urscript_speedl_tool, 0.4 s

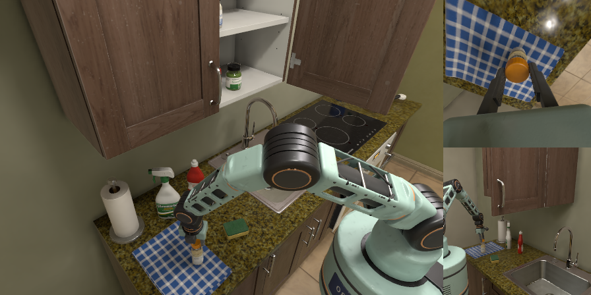R -84 824 554, 3 99 15, 98 0 -19, 38. Camera 1851, 0 59 81, 100 -1 0

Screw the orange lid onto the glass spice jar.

speedl(in_tool([-0.002, -0.001, 0.003, 0.00, 0.00, -0.02]), a=5)
rq_move(166)
